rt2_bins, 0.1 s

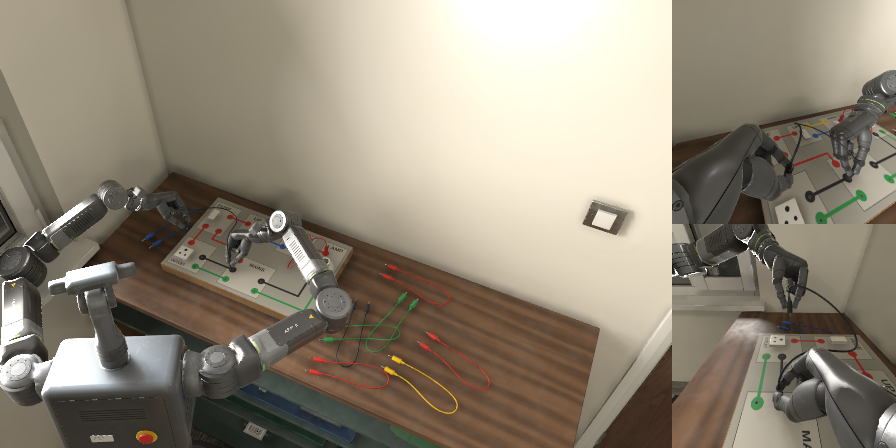R 503 -217 914, -40 43 -81, 71 71 2, 0, tips 18 40 123, 19 56 125, 6 44 67, -10 40 59, -21 40 53. L 594 -78 995, -31 -54 -78, -84 55 -4, 1, tips 11 -35 124, 16 -57 126, 7 -45 65, -10 -42 58, -21 -41 53. Base. Camera -694 -438 2364, 68 -5 -74, -6 -100 2

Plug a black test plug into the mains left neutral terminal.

0 128 128 126 128 127 117 255 128 127 128 127 129 129 128 128 127 128 129 127 128 128 127 128 128 128 128 128 128 255 128 128 128 128 128 128 128 128 128 128 128 128 128 128 128 128 128 128
